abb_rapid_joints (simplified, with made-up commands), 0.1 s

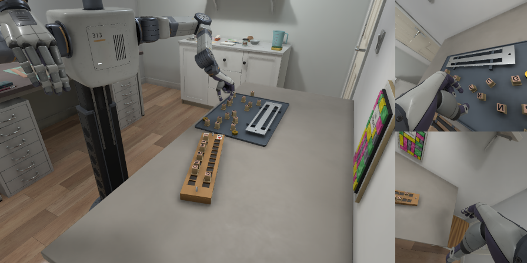R joints 99 74 -63 120 -97 93 -137, 469 -328 1261, 0 0 -100, 100 0 0, 96, tips 15 -12 123, 21 106 124, 4 106 125, -13 107 122, -28 104 102. L joints 91 91 -117 136 35 -84 112, 368 435 964, 0 -1 -100, -54 -84 0, 16, tips 15 -25 124, 16 -69 125, 6 -43 74, -10 -40 66, -22 -40 59. Torso joints 771. Base. Camera 1046 -487 1434, -59 63 -50, 73 69 1
T_ROB_R: MoveAbsJ [98.7,74.4,-63.3,119.5,-96.7,92.9,-136.7], v10, fine, tool0;
T_ROB_R: g_MoveTo 96.0;
T_ROB_R: Set_thumb [14.9,-12.0,123.1];
T_ROB_R: Set_index [21.1,105.6,124.2];
T_ROB_R: Set_middle [3.9,106.3,125.3];
T_ROB_R: Set_ring [-12.5,106.7,121.6];
T_ROB_R: Set_little [-28.1,104.4,102.2];
T_ROB_L: MoveAbsJ [91.3,91.4,-117.2,135.7,35.2,-84.1,112.1], v10, fine, tool0;
T_ROB_L: g_MoveTo 15.6;
T_ROB_L: Set_thumb [15.2,-25.4,124.1];
T_ROB_L: Set_index [15.5,-68.7,125.0];
T_ROB_L: Set_middle [6.2,-43.3,73.8];
T_ROB_L: Set_ring [-10.0,-40.0,66.1];
T_ROB_L: Set_little [-21.6,-39.6,59.2];
Set_torso [771.0];
Set_base [0.0,0.0,0.0];

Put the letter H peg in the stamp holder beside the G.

T_ROB_R: MoveAbsJ [98.6,74.4,-63.4,119.6,-96.8,92.9,-136.7], v10, fine, tool0;
T_ROB_L: MoveAbsJ [94.3,103.0,-118.9,133.5,34.0,-78.7,103.2], v500, fine, tool0;
T_ROB_L: g_MoveTo 15.8;
T_ROB_L: Set_thumb [15.3,-25.3,124.1];
T_ROB_L: Set_index [15.3,-69.0,124.9];
T_ROB_L: Set_middle [6.1,-43.4,74.1];
T_ROB_L: Set_little [-21.1,-39.6,59.0];
Set_base [0.0,-0.1,0.0];
